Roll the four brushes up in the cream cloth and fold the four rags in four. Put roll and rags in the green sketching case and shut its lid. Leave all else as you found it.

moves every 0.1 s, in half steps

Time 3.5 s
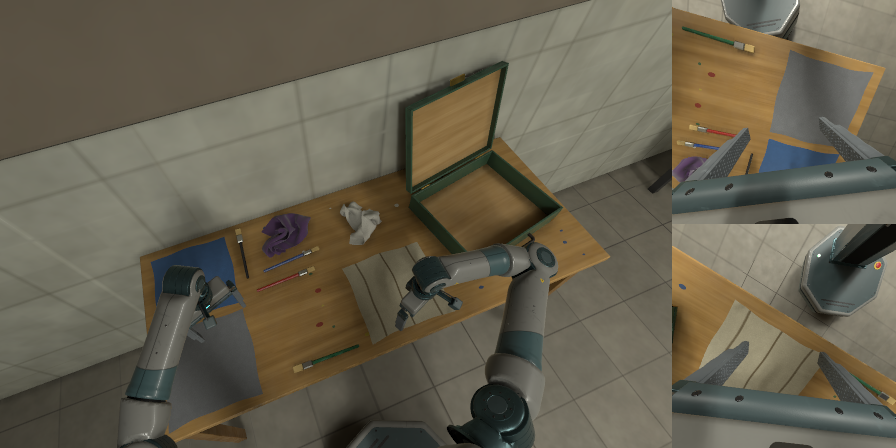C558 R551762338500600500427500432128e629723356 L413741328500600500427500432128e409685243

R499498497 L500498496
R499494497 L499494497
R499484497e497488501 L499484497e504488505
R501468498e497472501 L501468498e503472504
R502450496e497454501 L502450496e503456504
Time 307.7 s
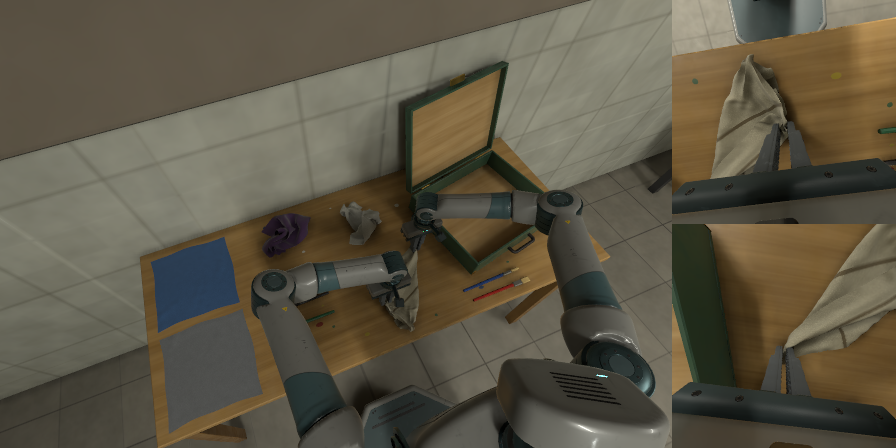C558 R564788406500600500406500465008e640694378 L533788357500600500406500465015e457695327

L499500497500500500497
L497500496500500500500
hold
L497500496500500500496
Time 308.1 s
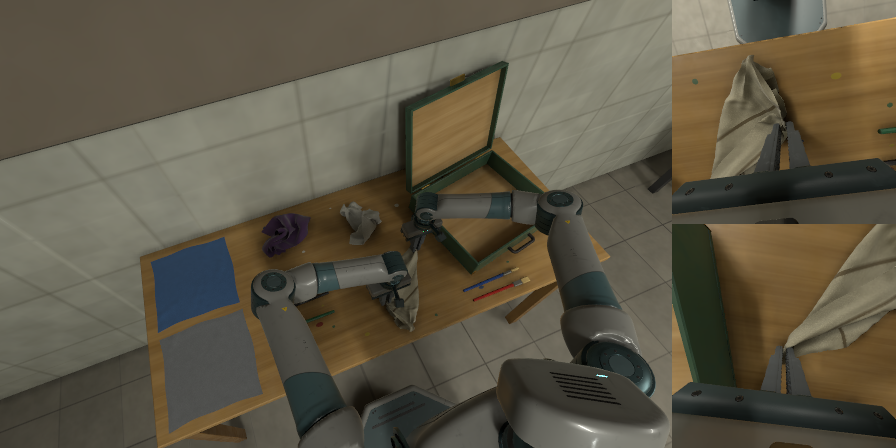C558 R564788407500600500406500465008e640694378 L533788357500600500406501465007e457695326

hold
L499500497500500500497
hold
hold
hold
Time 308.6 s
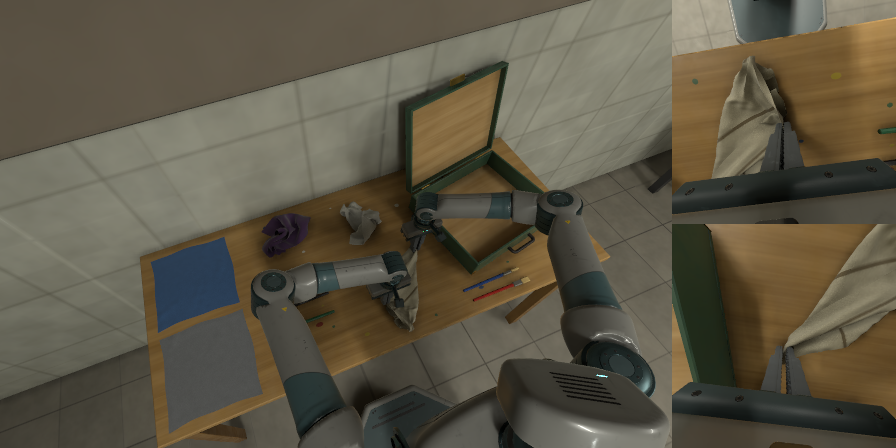C558 R564788406500600500406500465008e640694378 L533788357501600500406501465003e457695326

L506482497500500500497e508486507
L515462497e512474511
L528438495e516458516
L535422494500500500504e518454517
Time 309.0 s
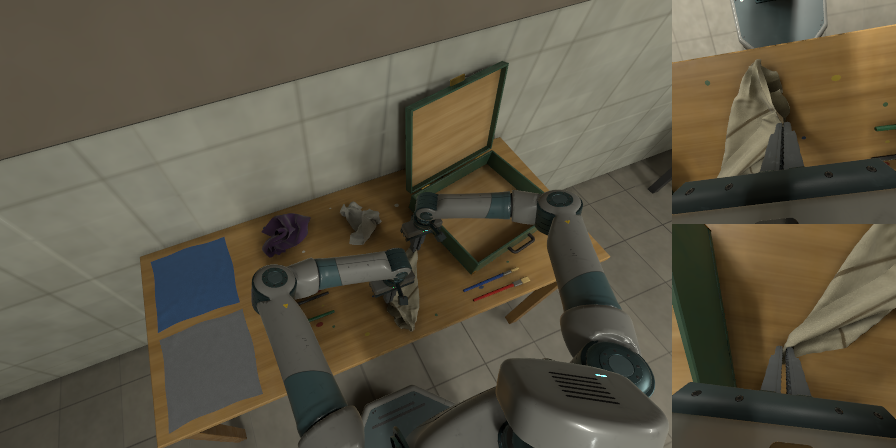C558 R564788407500600500406500465008e640694378 L536782356501600501406501465003e458691328

L546418491
L556422490
L569434486
L579446484
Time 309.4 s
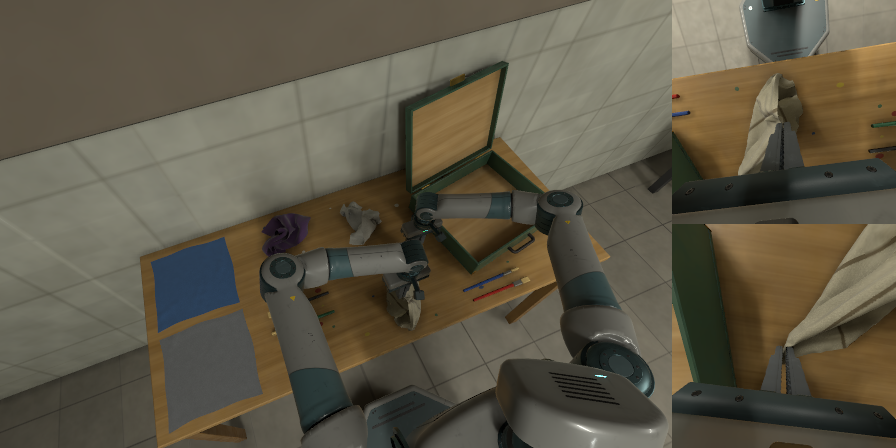C558 R564788407500600500406500465008e641694378 L546769355500600500406501465003e464684331

L587456484
L591468484
L593488485
L593510485
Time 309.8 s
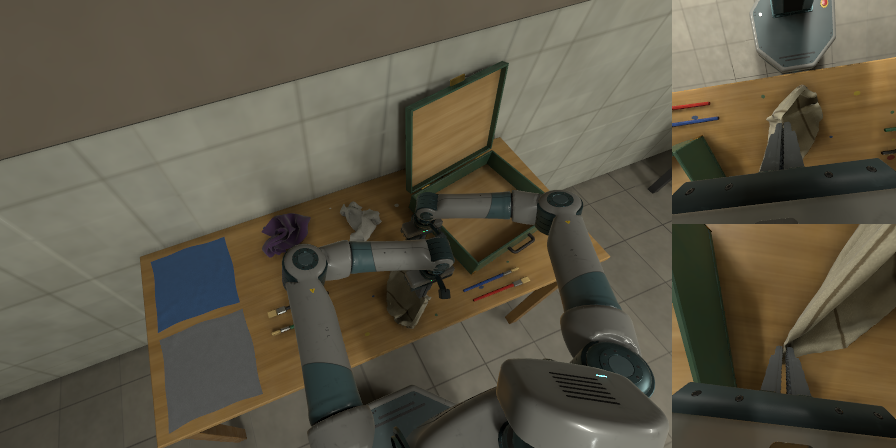C558 R565788407500600500406500465008e641694378 L561765353500600500406500465003e477682336

L591526484e589520517
L590536486
L582544488
L573552492
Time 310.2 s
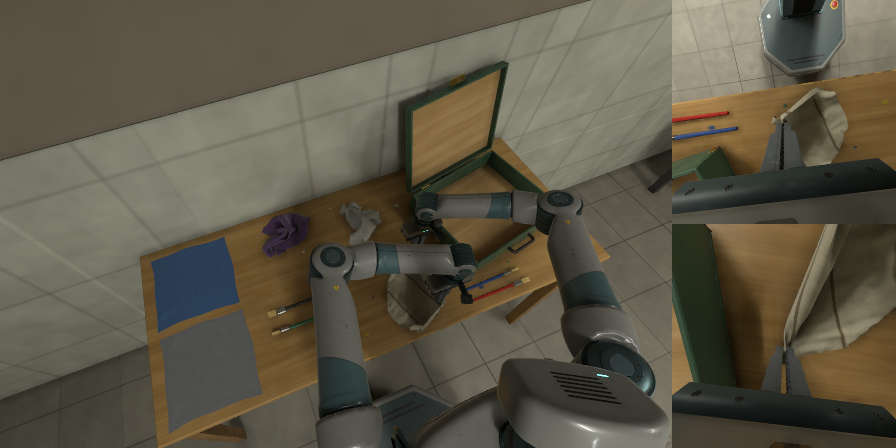C558 R565788407500600500406500465008e640694378 L575772351500600500406500465003e492686339

L562558495
L556562499
L547558498
L538546498
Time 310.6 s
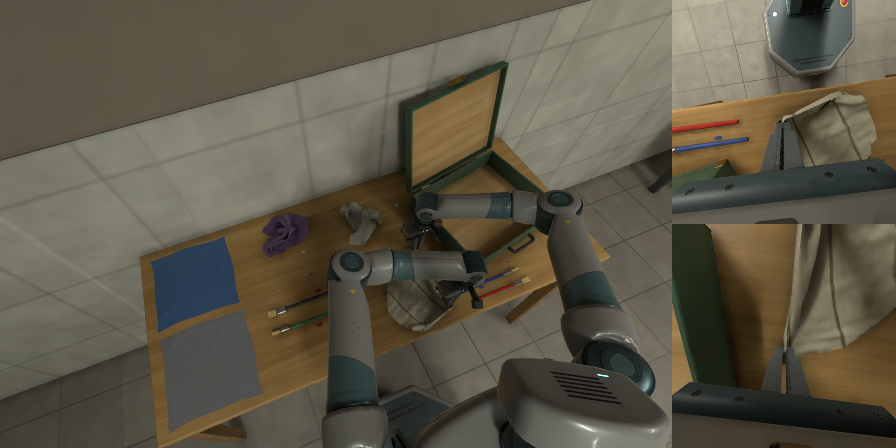C558 R565788407500600500406500465008e640694378 L584782352500600500406500465003e502694338

L523528499
hold
hold
L499500497
hold
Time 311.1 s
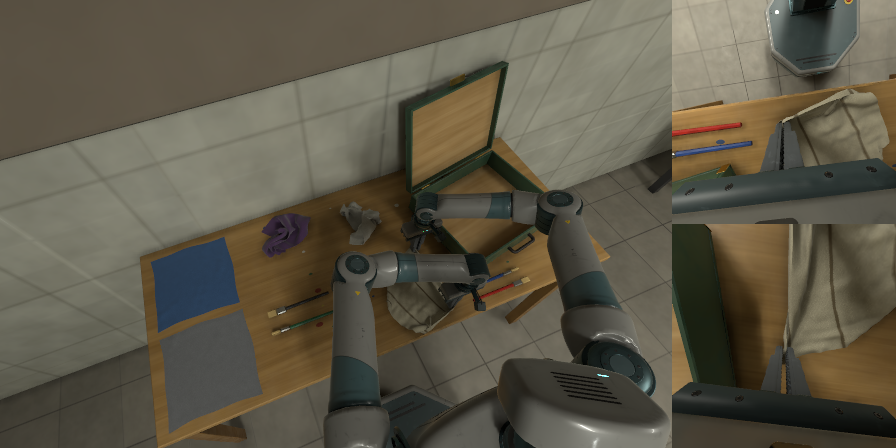C558 R564788407500600500406500465008e640694378 L587785352500600500406501465003e505697338

hold
hold
L499500497500500500514
L499504497500500500531
L499508497
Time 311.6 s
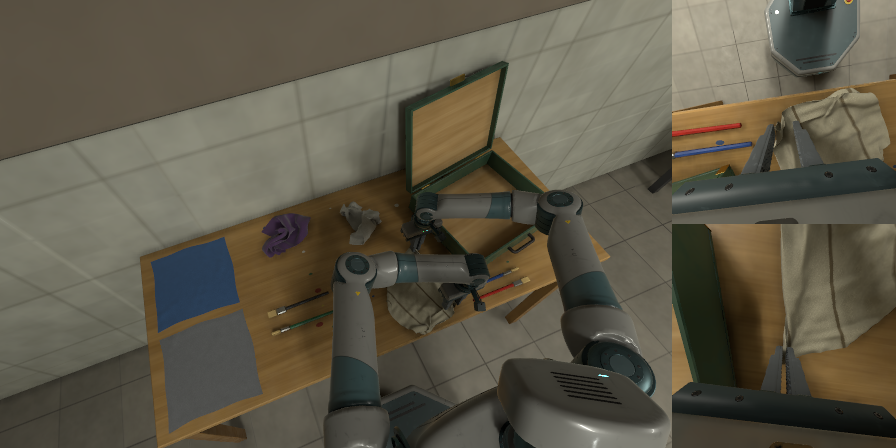C558 R564788407500600500406500465008e640694378 L587785352500600500406500465034e505697338

L498508499
hold
L499502497
hold
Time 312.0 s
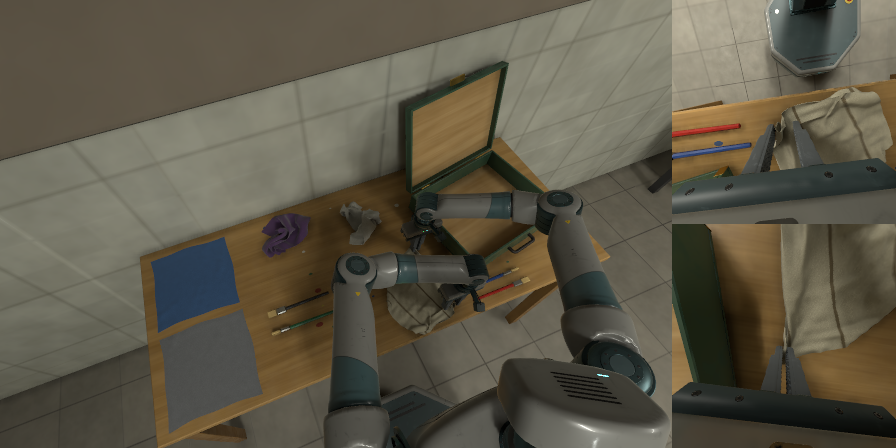C558 R564788407500600500406500465008e640694378 L587786352500600500406500465034e505698338

hold
hold
L496478498500500500503
L496456498500500500506
L494430499e491454509
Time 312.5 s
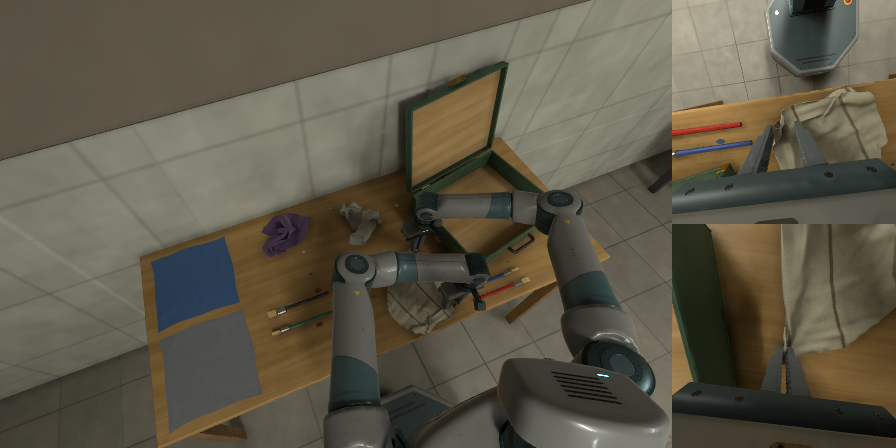C558 R565788407500600500406500465008e640694378 L586782352500600500406500465040e505696338

L487416502
L459422507498500499500
L426438514496500498500
L394458519494500499500
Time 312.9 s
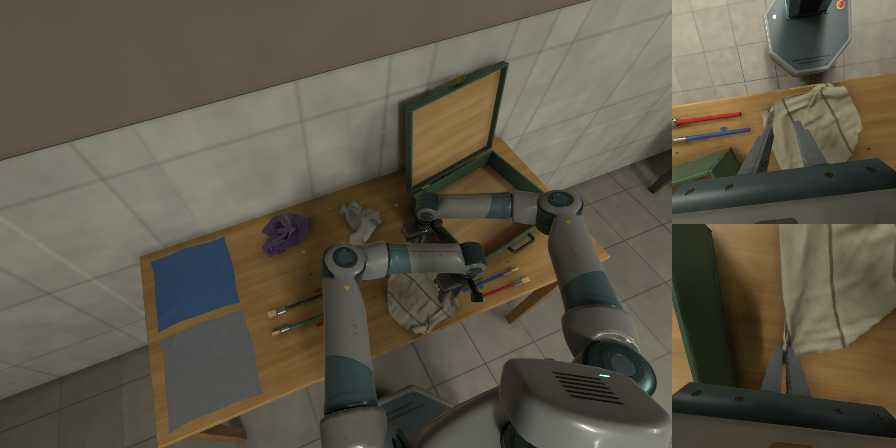C558 R565788407500600500406500465008e640694378 L579771353501600499406501465040e498688339

L375470525492500498503
L365476526490500497500
L362478527490500497500e379484475
L362478527492500498500e382480470
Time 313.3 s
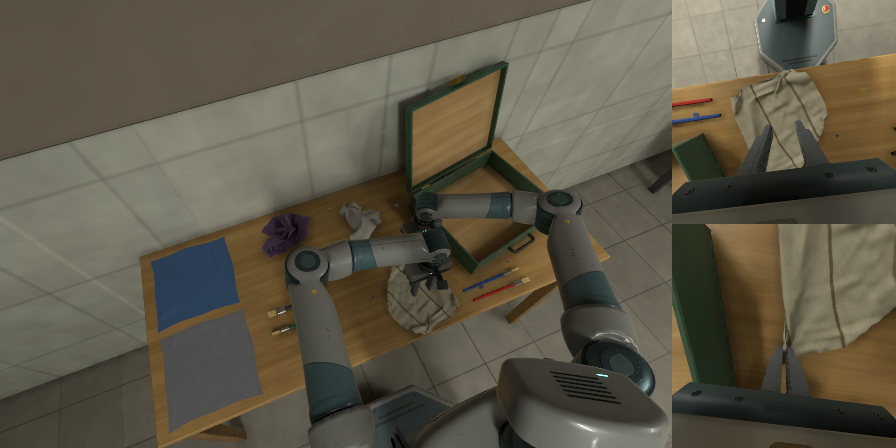C558 R564788407500600500406500465008e640694378 L557767358503600494406501465043e478686336

L362478527492500498500
L362478527492500498500
L365480526492500498500
L378482522492500498500
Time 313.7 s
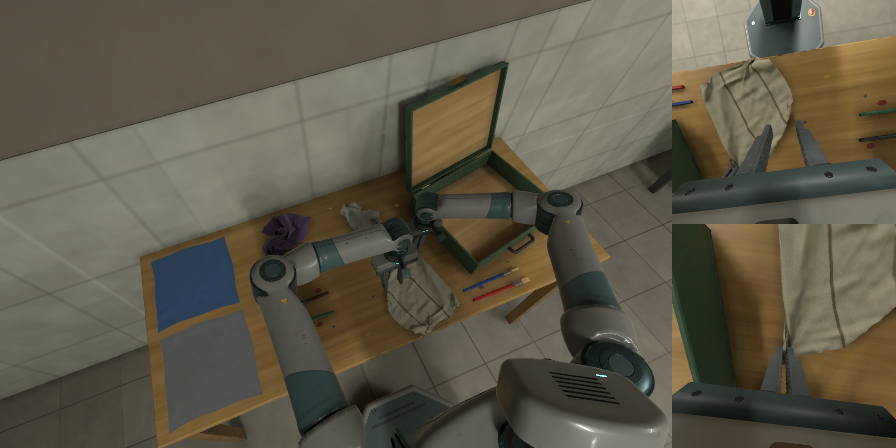C558 R564788407500600500406500465008e641694378 L535764363505599490406501465043e460683330

L402484517494500499500
L435488510
hold
hold
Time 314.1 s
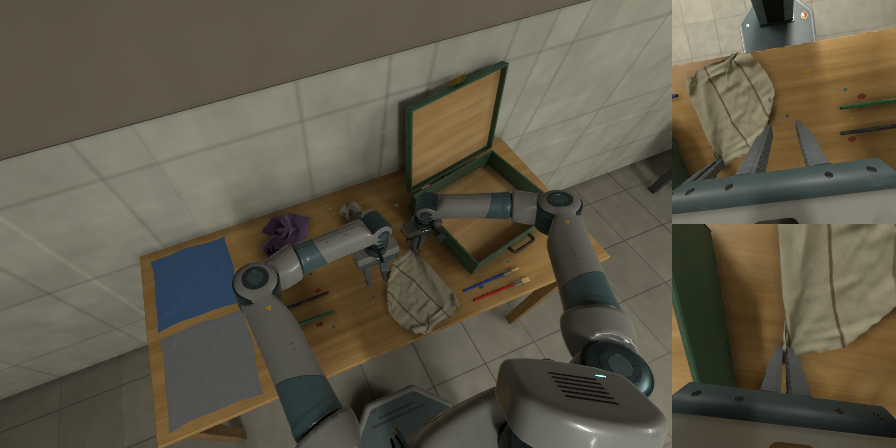C558 R564788407500600500406500465008e641694378 L524762365505599488406501465043e451682325

hold
L499500497500500500500
hold
L500500496500504500500
L504502493501514498500
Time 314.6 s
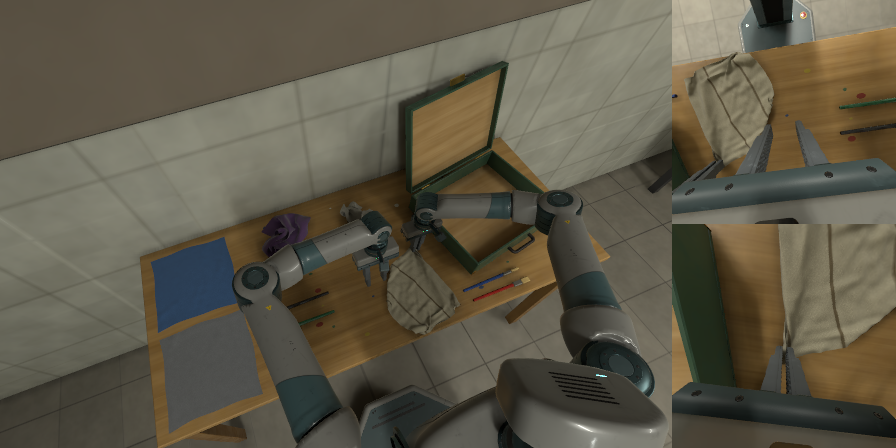C558 R564788407500600500406500465008e641694378 L524762365505599488406500466043e451682325

L509506487503524499500
L512512482503534499500e511500506
L514514478505542498500e511502506
L514514478505546498500
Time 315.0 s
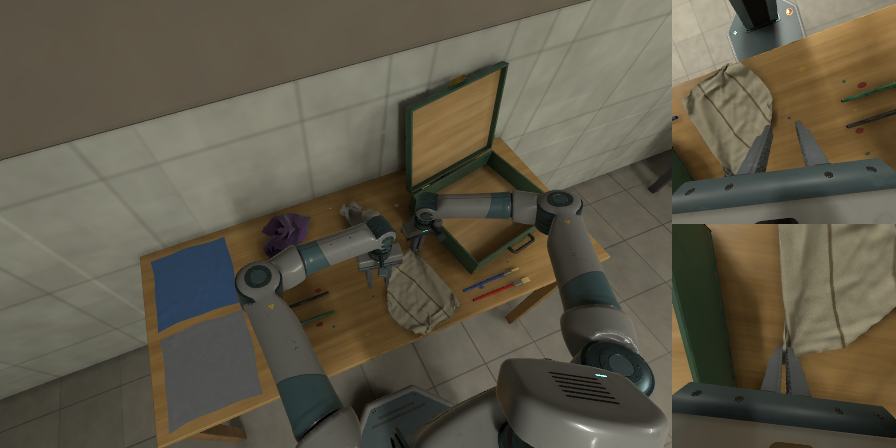C558 R564788407500600500406500465008e641694378 L526764362503599489401502485043e452682326

L515514476505546498500
L517514477505546498500
L517514477505546498500
L517514477505546498500
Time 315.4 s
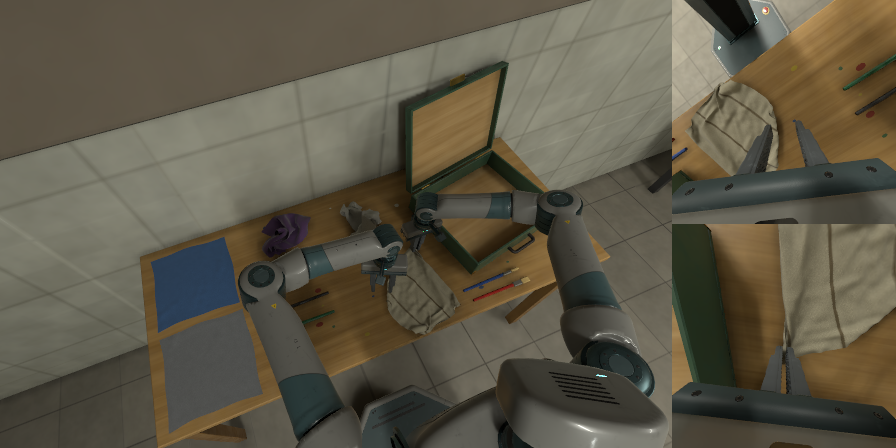C558 R564788407500600500406500465008e641694378 L529767359501600491401502512043e454684326

L517514477505548498497
L517514477505548498500
L516514479505546498500
L517514477504546497500
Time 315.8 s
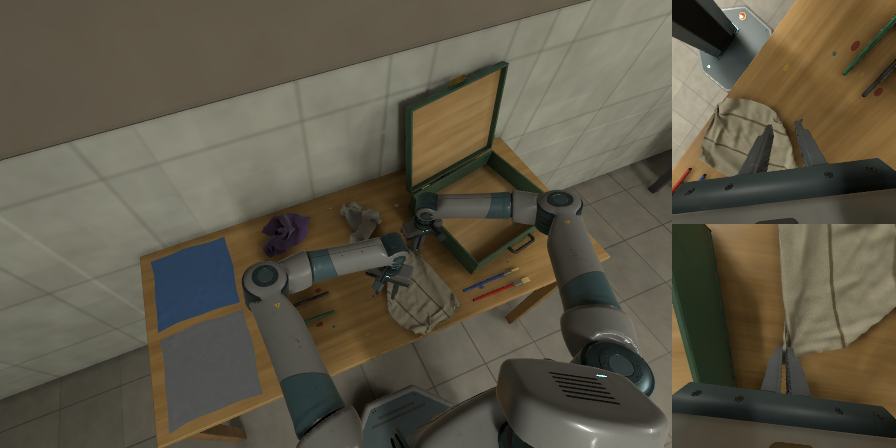C558 R564788407500600500406500465008e641694378 L532770356500600494408502538040e455685327

L515514476504546497500
L515514476505546498500e511506504
L517514477505546498500e509500505
L517514477505546498500
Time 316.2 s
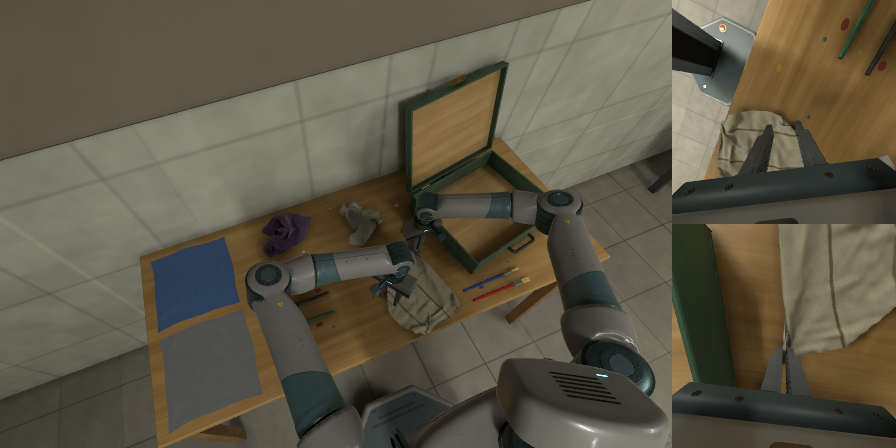C558 R564788407500600500406500465008e640694378 L535772352500600497421502561040e457686328

L517514477505546498500
L516514479505548498500
L516516479505544498500
L516520479503540499500
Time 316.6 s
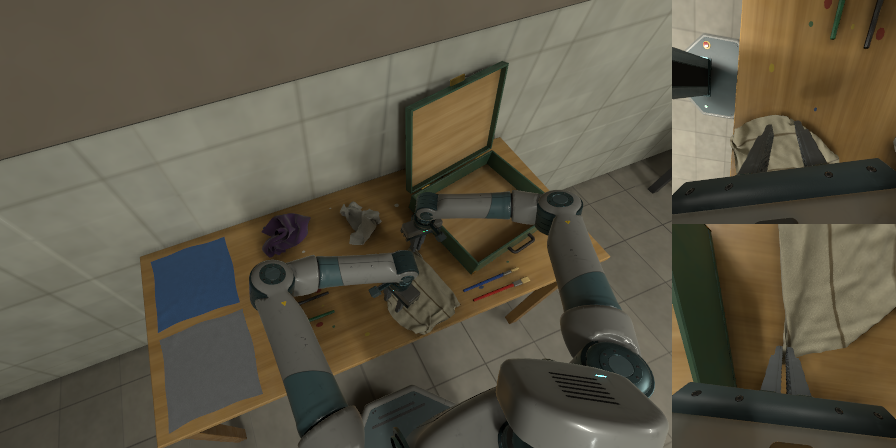C558 R565788407500600500406500465008e641694378 L538775349500600500440500580040e458687328

L514526483503530499500
L509536487503520499500
L507544492
L504550493
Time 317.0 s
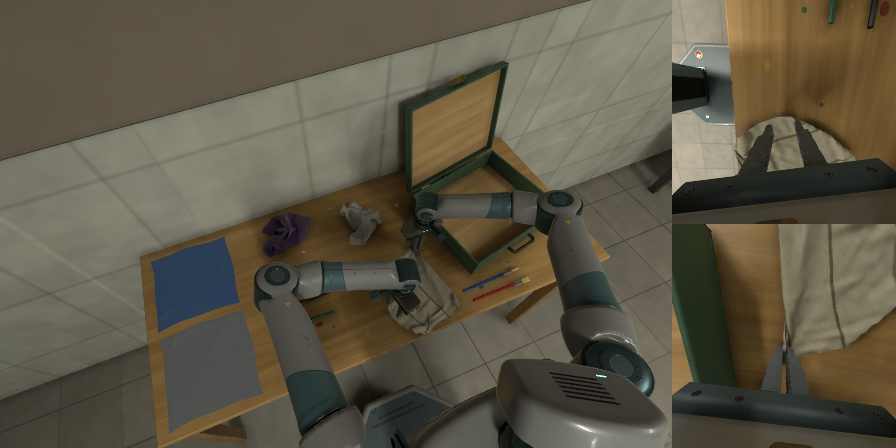C558 R565788407500600500406500465008e641694378 L540781347500600501449500586040e460690329

L504548493
L504542493
L503530495
hold
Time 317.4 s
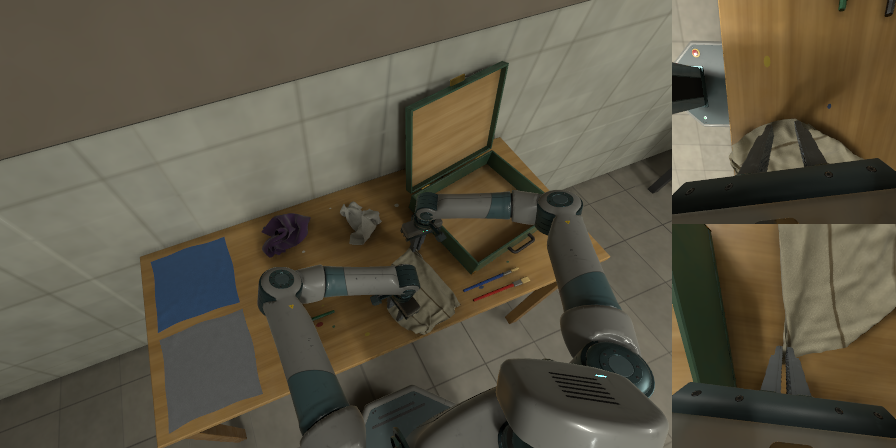C558 R564788407500600500406500465008e641694378 L540788347500600501450500586040e461696328

L499506497500500500497
hold
hold
hold
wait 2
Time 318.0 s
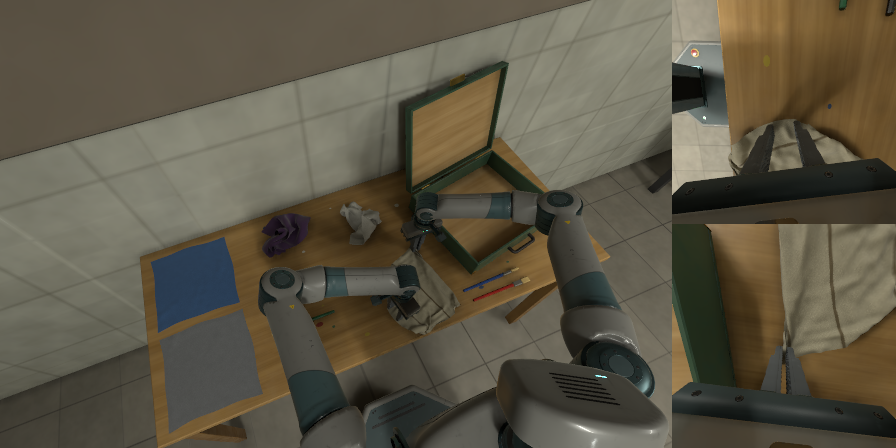C558 R565788407500600500406500465008e640694378 L540788347500600501450499586037e461696328

L499502497498500499493
hold
hold
hold
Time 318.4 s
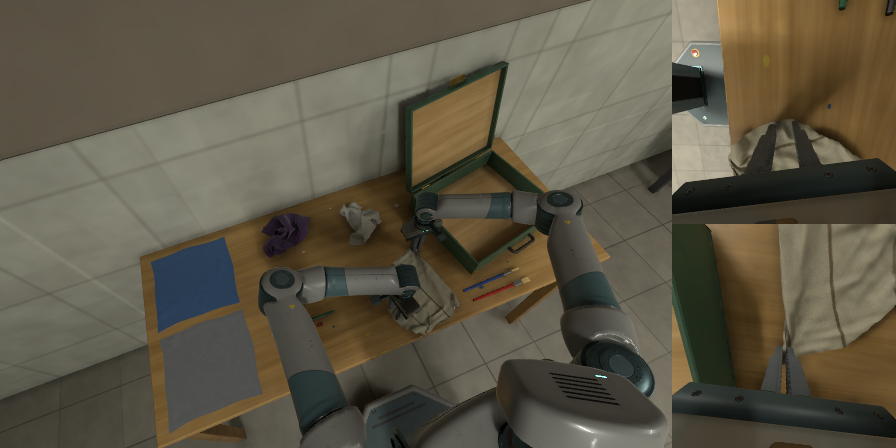C558 R564788406500600500406500465008e640694378 L540788347500600501449500586030e461696328

L497502496500500500493
hold
L498502495500500500497
hold
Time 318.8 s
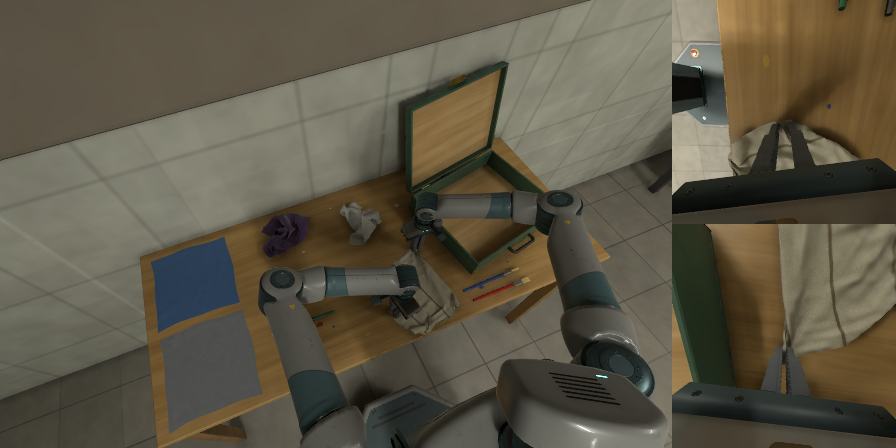C558 R565788407500600500406500465008e640694378 L540788347500600501449499586020e461696328

hold
hold
L499502497498500499493
hold
hold
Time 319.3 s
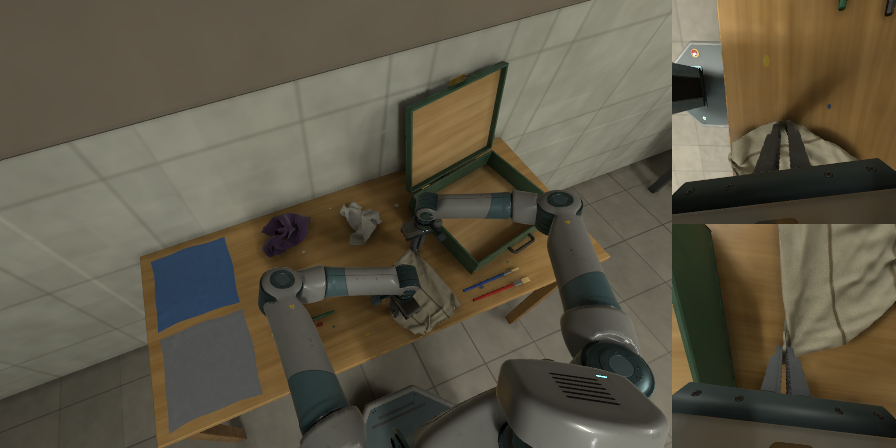C558 R564788407500600500406500465008e641694378 L540788347500600501450499586013e461696328

hold
hold
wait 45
L500502496500500500495
hold
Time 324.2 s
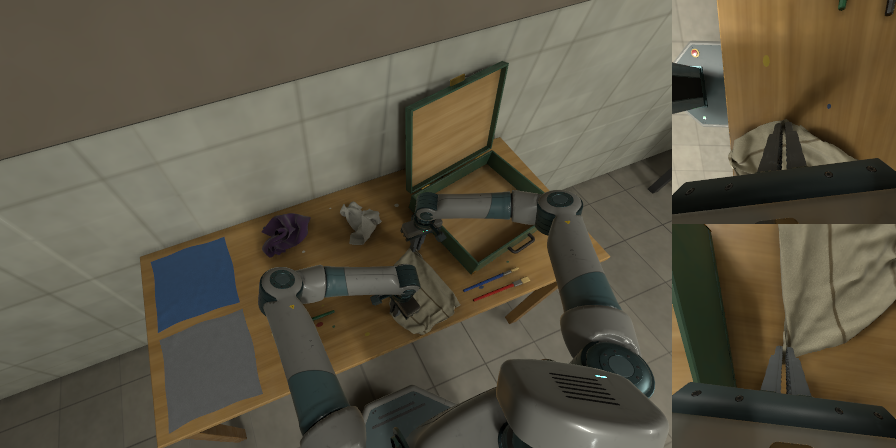C558 R564788407500600500406500465008e641694378 L540788347500600501449499586007e461696328

hold
L497502496
L497502496498500499497
hold
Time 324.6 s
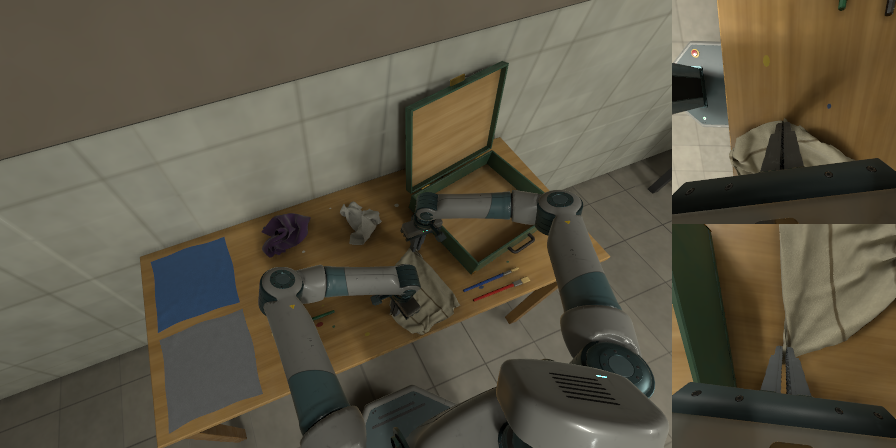C558 R565788407500600500406500465008e641694378 L540788347500600501450499586002e462696328

L497502496500500500497
hold
hold
L497502496500500500504
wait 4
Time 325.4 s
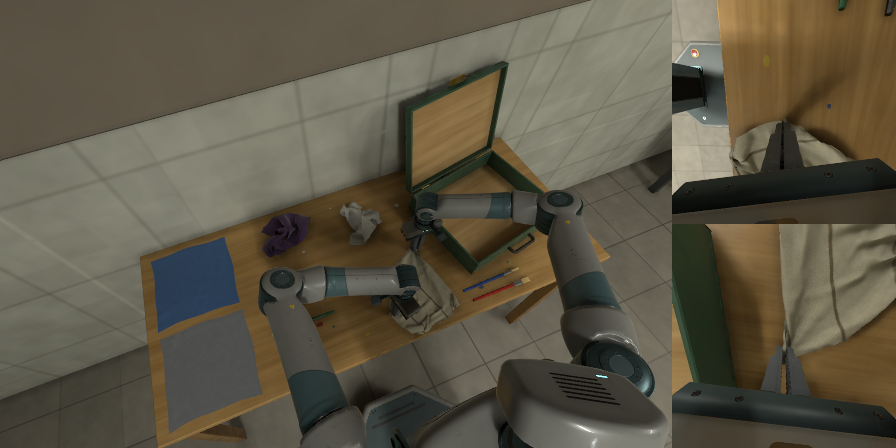C558 R565788407500600500406500465008e641694378 L540788347500600501450499586002e461696328

R503478499 L496480500
R506456501 L494456503e492468502
R512426502 L492426510e485446503
R517408502 L491404513e486434504
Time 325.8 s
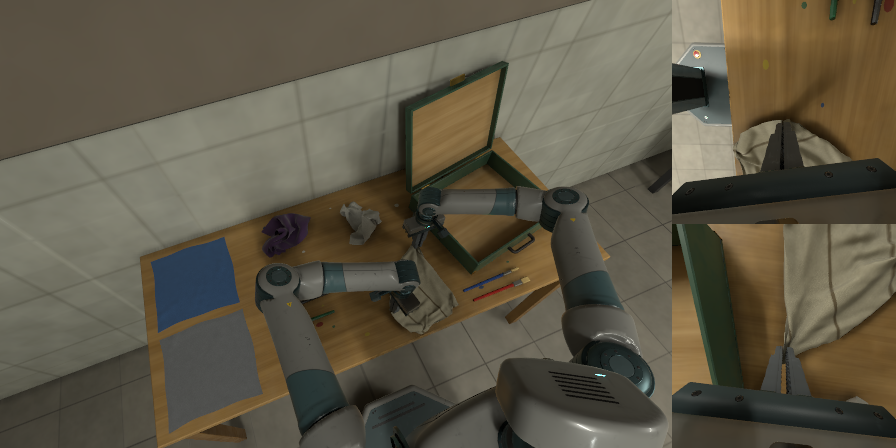C558 R566781407500600501406500465008e642691378 L539781348500600501449499586002e460692329

R521394503498502499500 L488392521498502499500e481426501
R528390504498506499500 L485386531498506499500
R533388502498512499500 L482384545500510500500
R537386500500516500500 L480384557500516500500
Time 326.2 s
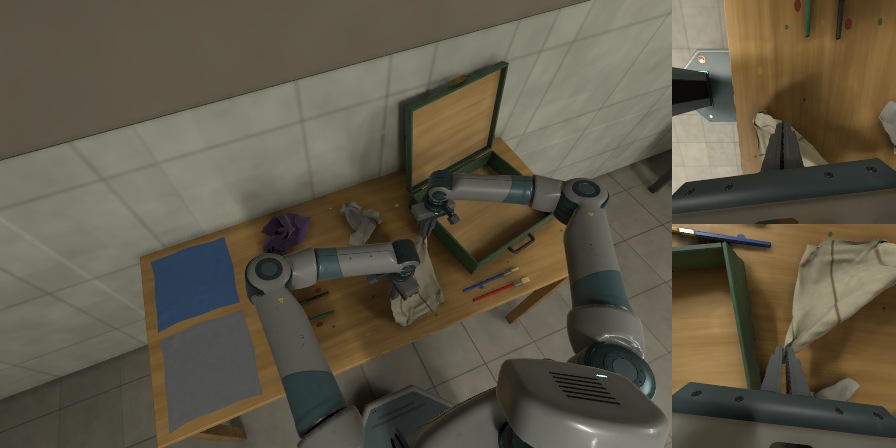C558 R571763408500600500405500469008e648682377 L537763354500600501453500588002e458679329

R542386498500518500500 L478384565500518500500
R543384496500520500500e539442487 L478384570500520500500e495458497
R543384496498520499500e535442487 L477384572500520500500e507432499
R543384496498520499500e530442487 L477386572502520501500
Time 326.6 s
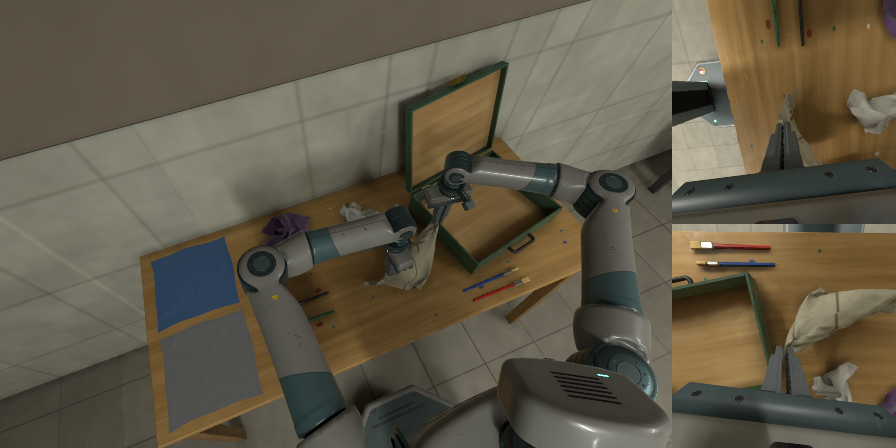C558 R578744408499600500402500480008e656673375 L533744366500600500463500593002e457669328

R542386494498520499500 L478386573502520501500
R544390490502522501500 L481390576504520502500
R546410475505524503500 L487410591511522504500
R546432457511530506500 L492432610520522509500
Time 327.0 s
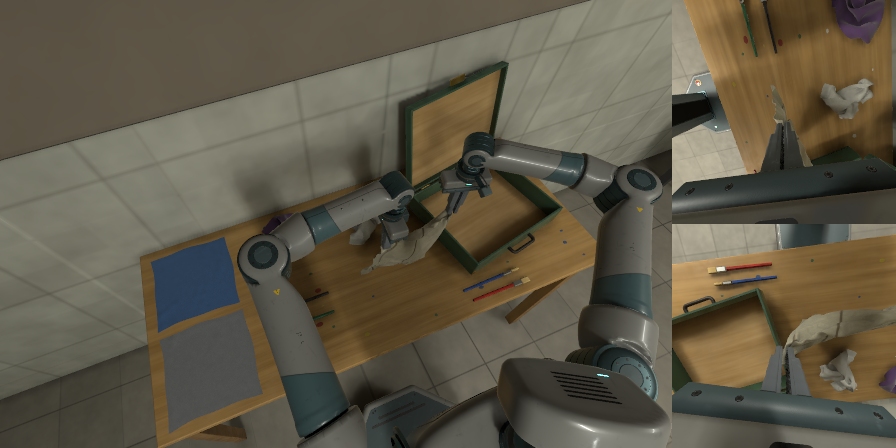C558 R585727406498600502400499493008e663665371 L531727380499600503475497597002e460658329

R547450439516532509500 L498450624527524513500
R548462433519534511500 L501462631533522516500
R542470436518530510500 L504468621531520515500e561484518
R534476446514526508500e552496463 L502476599527516513500
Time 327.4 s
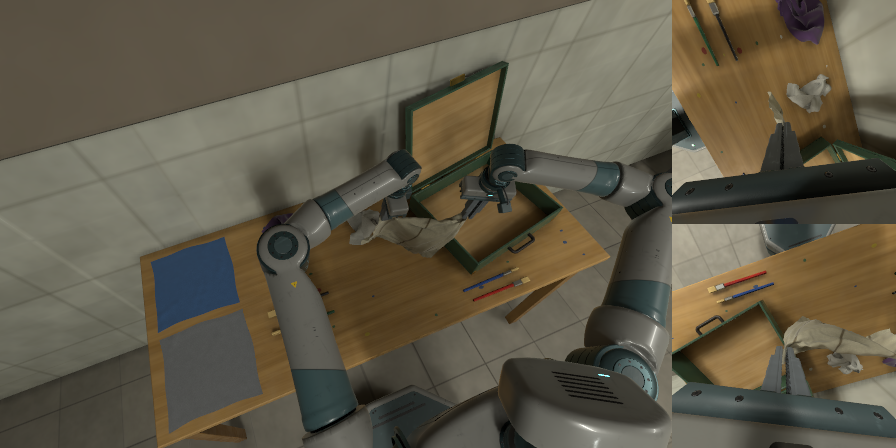C558 R593721396494599514401493511008e677663364 L531721401493598518487481597002e470654332

R517484464507516504504e530494478 L499484564518512508500
L496492532
R500496491
hold
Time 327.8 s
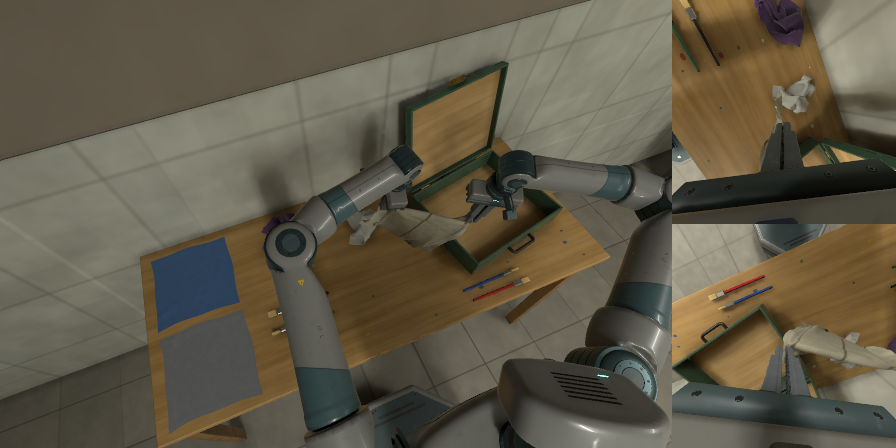C558 R595720393494599516402491516007e680662361 L531719407491597524492475596002e473653333

hold
hold
hold
L499498497
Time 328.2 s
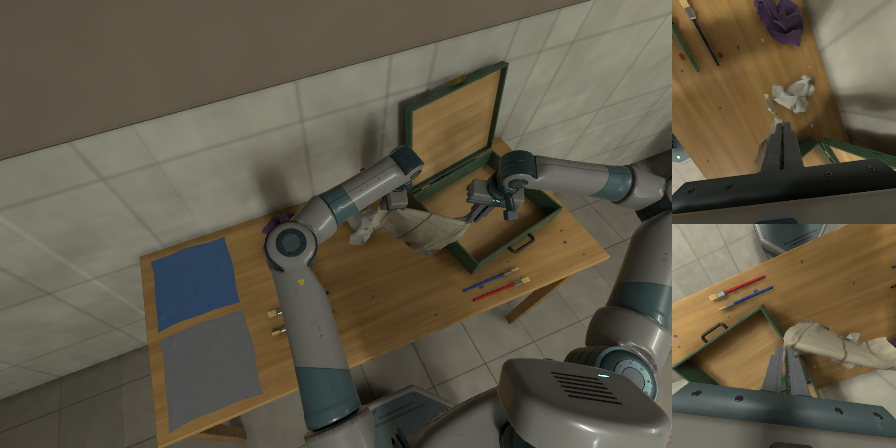C558 R595720393494599516402491516007e681662361 L531719407491597524492475596002e473653333

hold
hold
hold
R499498497
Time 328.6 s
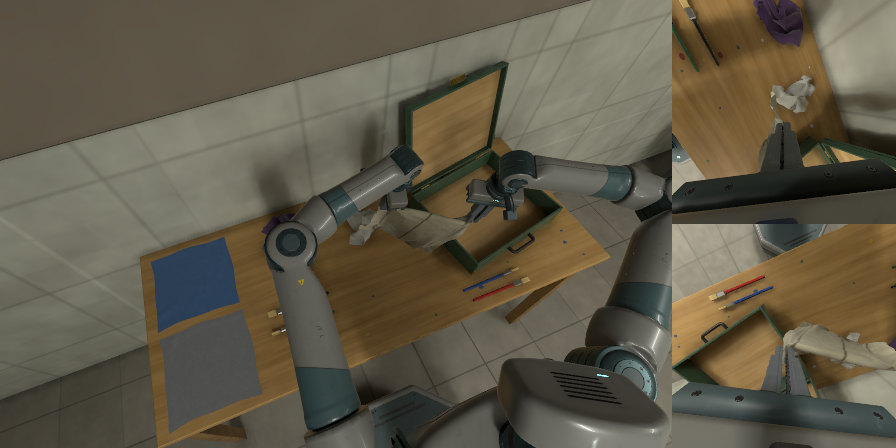C558 R595720393494599516402491516007e681662361 L531719407491597524492475596002e474653333

L498498495
hold
hold
hold
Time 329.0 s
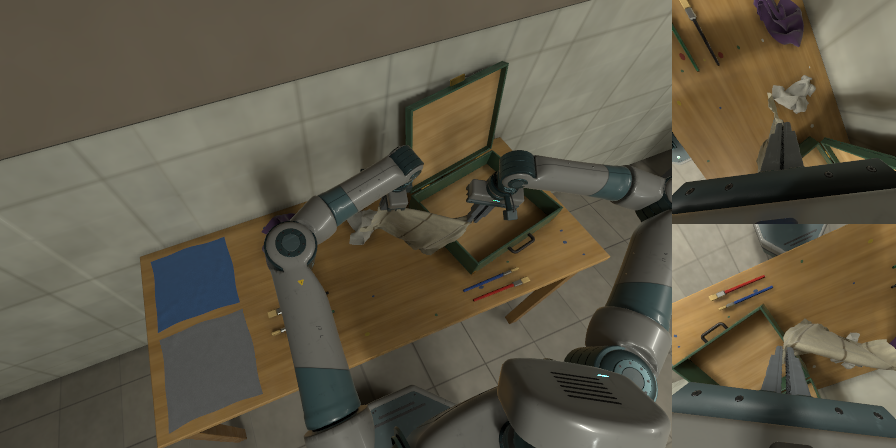C558 R595720393494599516402491516007e681662361 L531720407491597524492475596002e473653333

hold
hold
hold
hold
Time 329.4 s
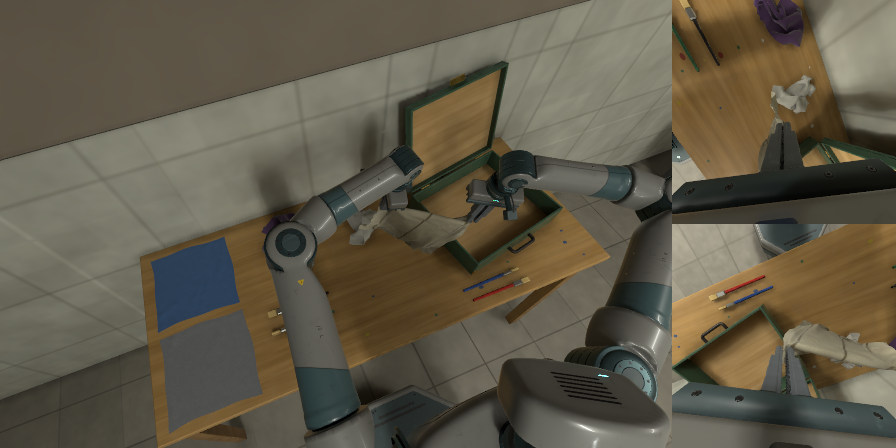C558 R595720393494599516402491516007e681662361 L531720407491597524492475596002e473653333

hold
hold
hold
hold
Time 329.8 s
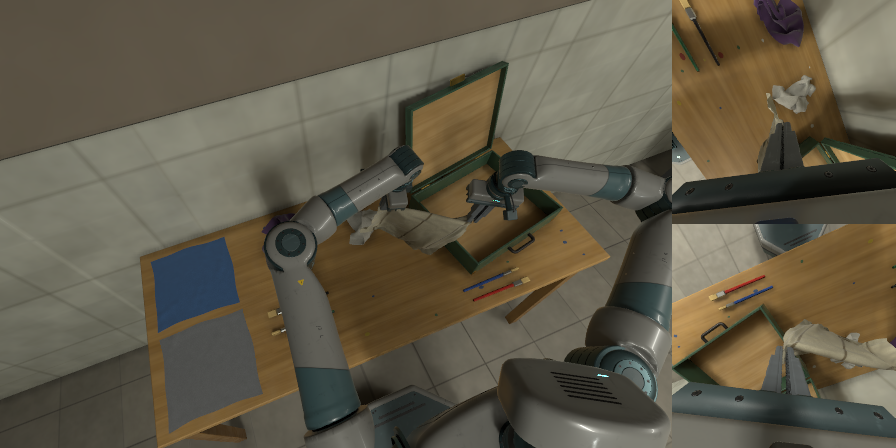C558 R595720393494599516402491516007e681662361 L531720407491597524492475596002e473653333

hold
hold
hold
hold
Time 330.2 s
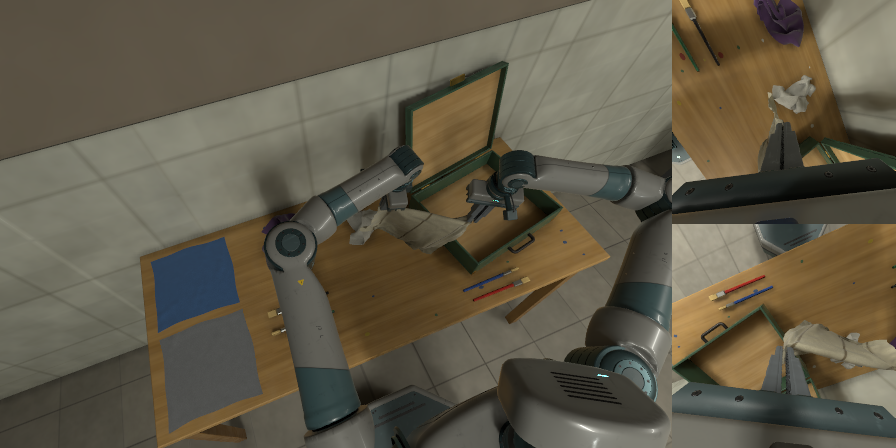C558 R595720393494599516402491516007e681662361 L531720407491597524492475596002e473653333

hold
hold
hold
hold
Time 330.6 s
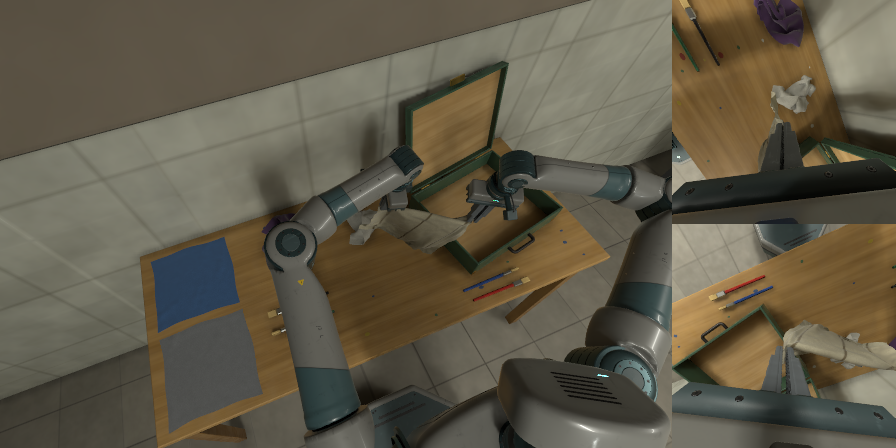C558 R595720393494599516402491516007e681662361 L531720407491597524492475596002e473653333

hold
R498516492 L497514494
R498534487 L495534488
R495558479 L492558482
R493572471 L488574473501498498500
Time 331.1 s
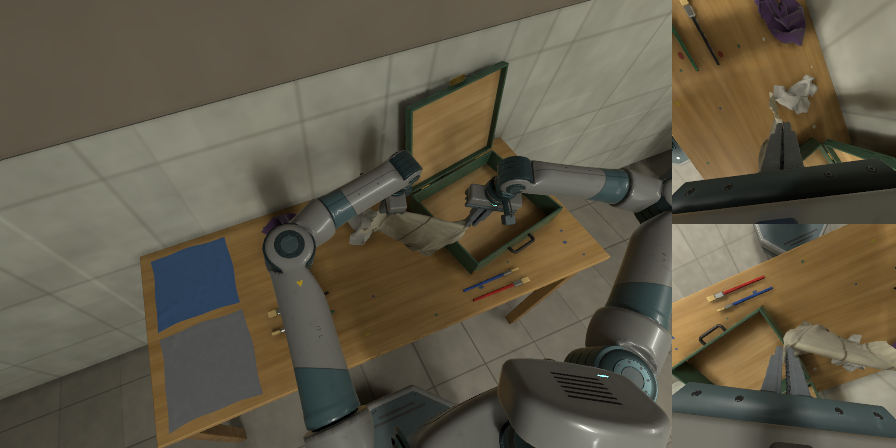C558 R595725392494599516402491516007e681664361 L530724406491597525492475596002e472656333

R487578457500496500500 L486580458501496498500
R485578444501494498500 L483578447501494498500e464540494
R484574439503494499500 L483574440501494498500e465536492
R484572434501494498500 L482574438501494498500e463532489
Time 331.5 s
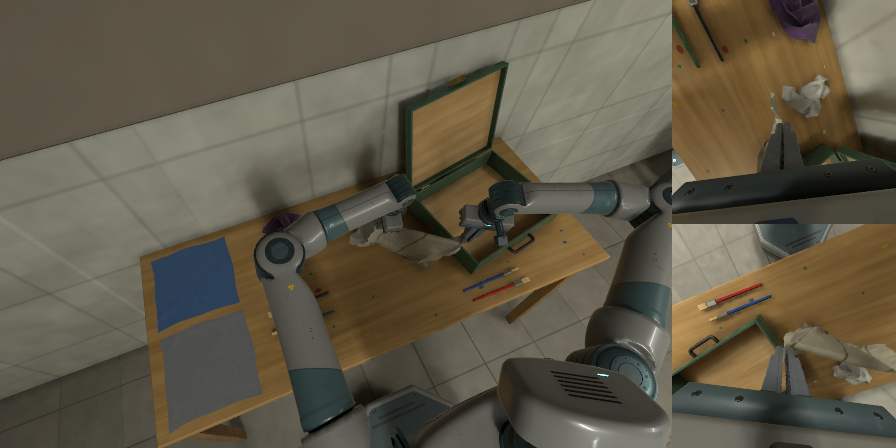C558 R593738385494598517401492513007e681670361 L528737399491596525489474596002e466662332

R484574434500494500500e489530508 L483574436499494497500e465542490
R483572436500492500500 L483574436499494497500e467540489
R483572436500492500500 L482574438499494497500e466544488
R484574434498492499500 L482574438498492499500
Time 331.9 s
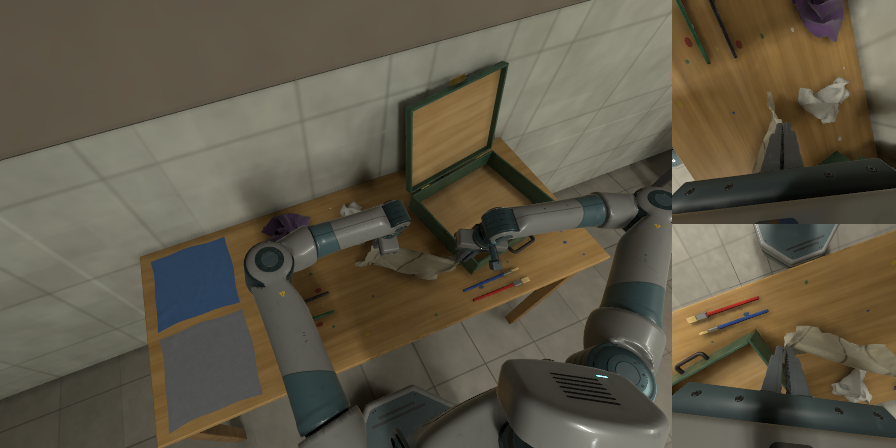C558 R590751375494598517401492510007e679675363 L525750389491596525485474595002e459668329

R484572434496490498500 L482572438497492496500
R485574432495488497500 L481574435496492498500
R482574433496484495500 L481574435495492497500
R482574433494484494500 L481574435493492496500
